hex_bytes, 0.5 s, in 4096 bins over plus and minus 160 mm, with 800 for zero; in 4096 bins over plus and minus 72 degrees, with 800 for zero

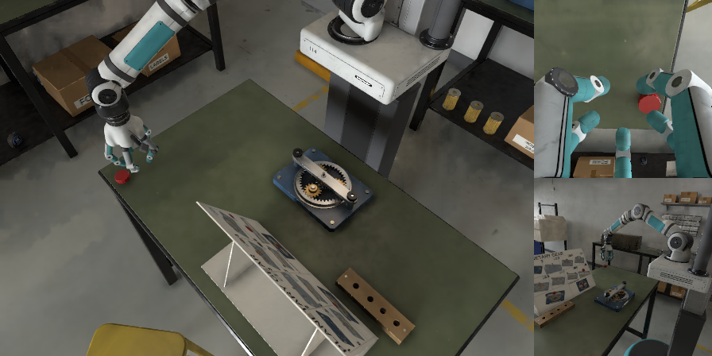R -388 864 713, 0 100 0, -98 1 18, 56, tips 0 -36 146, 34 -11 146, 21 29 146, -21 29 146, -34 -11 146. Base. Camera 1839, -3 81 59, 100 3 0

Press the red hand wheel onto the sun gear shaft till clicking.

7F4B2EA39800800800A5C800800800800800800800800800800800800800800800800800800
